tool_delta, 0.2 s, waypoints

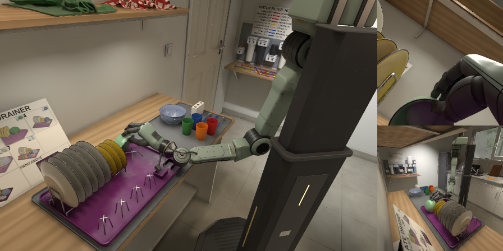R -220 600 860, -85 36 38, -33 -93 14, 4, tips 20 45 149, 31 68 151, 8 68 151, -13 50 72. Base. Camera 726, 5 52 85, 100 -9 0

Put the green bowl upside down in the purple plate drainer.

R499496500501500500500t501499500i500501501m500499500r500500499 B501500500
